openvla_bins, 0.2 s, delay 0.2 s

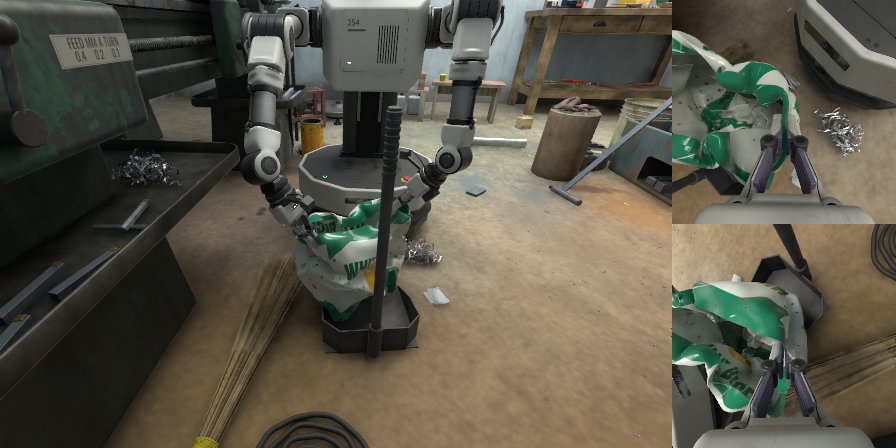R -54 43 803, 50 76 42, -60 65 -46, 1. L 177 -55 949, -50 48 72, 69 -29 66, 2. Camera 733, 0 -86 -52

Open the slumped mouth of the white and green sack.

126 128 127 128 128 128 0 128 128 128 128 128 128 0
